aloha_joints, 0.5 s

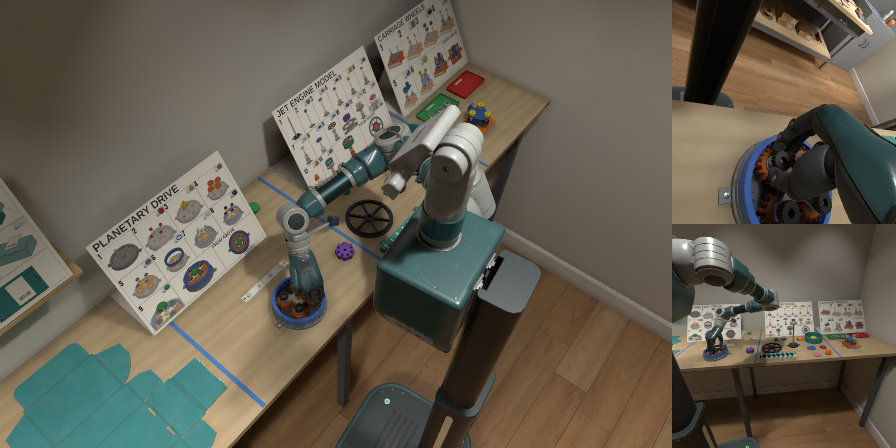R joints 60 36 -91 101 100 -70 -84, 348 -17 58, -1 0 -100, -78 62 1, 17, tips 16 31 124, 24 61 125, 6 63 125, -10 40 65, -21 40 58. Torso joints 828. Base. Camera -124 603 1351, 33 -52 -79, -84 -54 0
[1.052, 0.629, -1.594, 1.763, 1.752, -1.214, -1.475, 0.17, 0.016, 0.031, 0.124, 0.024, 0.061, 0.125, 0.006, 0.063, 0.125, -0.010, 0.040, 0.065, -0.021, 0.040, 0.058, 0.828, 0.000, 0.000, 0.000]

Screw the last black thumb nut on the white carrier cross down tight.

[0.973, 0.805, -1.574, 1.962, 1.479, -0.845, -0.823, 0.01, 0.019, 0.059, 0.113, 0.021, 0.047, 0.120, 0.006, 0.049, 0.118, -0.010, 0.040, 0.059, -0.021, 0.041, 0.054, 0.829, 0.000, 0.000, 0.000]
